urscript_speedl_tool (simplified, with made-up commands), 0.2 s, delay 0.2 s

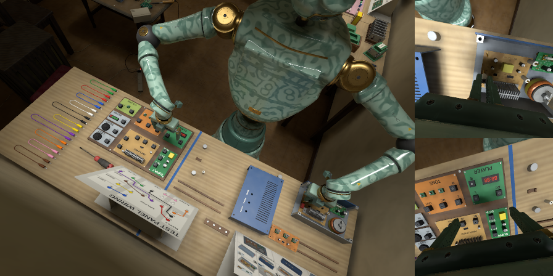R -99 904 472, 1 100 -1, 89 -1 -46, 110. L 552 957 187, 0 100 0, 86 0 -52, 11. Base. Camera 1034, 9 89 44, 100 -10 0

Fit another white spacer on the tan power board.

right: speedl(in_tool([0.000, 0.000, 0.000, 0.00, 0.00, 0.00]), a=5)
right: rq_move(0)
left: speedl(in_tool([0.001, 0.000, 0.008, 0.00, 0.00, 0.00]), a=5)
left: rq_move(255)
set_base([0.000, 0.000, 0.00])
